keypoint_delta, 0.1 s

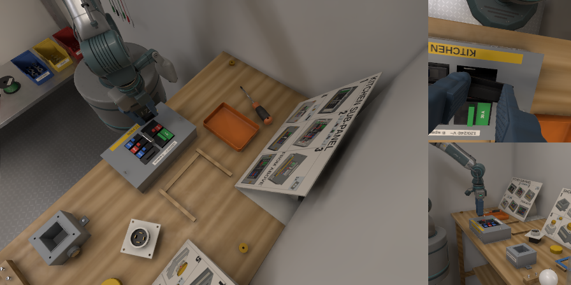R -198 583 406, 11 99 10, 73 -15 67, 34. Base. Camera 713, 0 89 45, 100 1 0

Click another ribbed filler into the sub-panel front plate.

R494517492507498507482502500 B500500500
